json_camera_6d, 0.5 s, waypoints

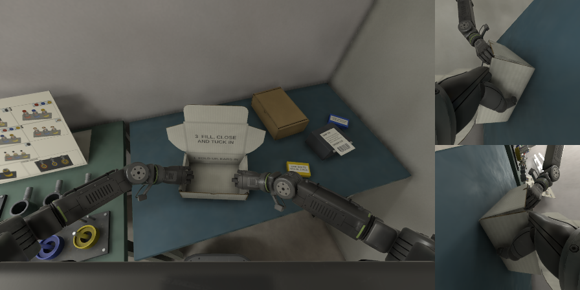R 93 141 730, -12 8 99, -99 -4 -11, 21, tips 12 19 105, 17 51 105, 3 54 104, -10 50 103, -24 51 92. L -126 127 736, 19 11 97, -98 -6 20, 10, tips 16 -29 103, 18 -52 104, 3 -52 103, -10 -55 102, -24 -56 92. Base. Head 0 56. Camera 704, 0 -56 -83
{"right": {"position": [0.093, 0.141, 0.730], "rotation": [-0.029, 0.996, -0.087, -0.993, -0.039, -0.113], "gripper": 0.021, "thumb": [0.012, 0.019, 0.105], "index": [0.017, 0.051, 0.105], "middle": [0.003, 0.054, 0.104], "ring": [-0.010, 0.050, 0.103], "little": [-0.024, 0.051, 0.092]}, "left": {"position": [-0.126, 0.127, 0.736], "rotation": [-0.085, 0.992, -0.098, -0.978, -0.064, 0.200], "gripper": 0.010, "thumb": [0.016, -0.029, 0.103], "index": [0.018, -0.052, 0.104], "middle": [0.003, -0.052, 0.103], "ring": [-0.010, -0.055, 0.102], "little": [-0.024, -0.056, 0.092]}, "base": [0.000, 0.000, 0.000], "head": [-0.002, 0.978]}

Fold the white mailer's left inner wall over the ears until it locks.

{"right": {"position": [0.092, 0.143, 0.734], "rotation": [-0.030, 0.996, -0.078, -0.992, -0.039, -0.118], "gripper": 0.008, "thumb": [0.013, 0.022, 0.104], "index": [0.017, 0.052, 0.105], "middle": [0.003, 0.055, 0.105], "ring": [-0.010, 0.049, 0.102], "little": [-0.023, 0.051, 0.092]}, "left": {"position": [-0.126, 0.135, 0.747], "rotation": [-0.090, 0.994, -0.068, -0.978, -0.076, 0.194], "gripper": 0.006, "thumb": [0.017, -0.032, 0.102], "index": [0.018, -0.051, 0.104], "middle": [0.003, -0.052, 0.103], "ring": [-0.010, -0.057, 0.102], "little": [-0.024, -0.058, 0.092]}, "base": [0.000, 0.000, 0.000], "head": [-0.001, 0.978]}
